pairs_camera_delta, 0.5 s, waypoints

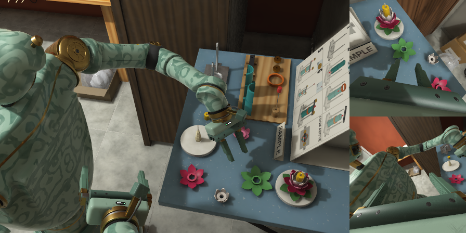R -129 124 825, -21 -54 82, 94 13 32, 110. L 188 110 1170, 40 87 29, -83 47 -28, 41. Camera 1946, -7 -60 -80

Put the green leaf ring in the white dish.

R: position x=+0 y=+0 z=+0 rotation rx=+0.1 ry=+0.0 rz=+0.0 | L: position x=+59 y=+57 z=-8 rotation rx=-0.6 ry=+0.4 rz=-0.8
